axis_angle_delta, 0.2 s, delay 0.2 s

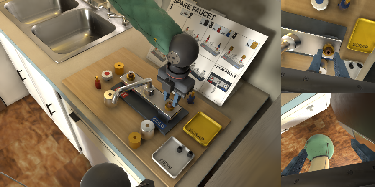R 468 -276 981, 0 0 -100, 0 -100 0, 110. L 792 -79 1027, 0 0 -100, 22 -97 0, 28. Base. Camera 451 -398 1575, 37 54 -75, 85 -53 3

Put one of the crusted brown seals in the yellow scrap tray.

right position: 0.0 0.0 0.0
left position: 0.0 -0.1 -1.5; rotation: -0.87 0.23 -0.44 0.1
base: 0.0 0.0 0.0
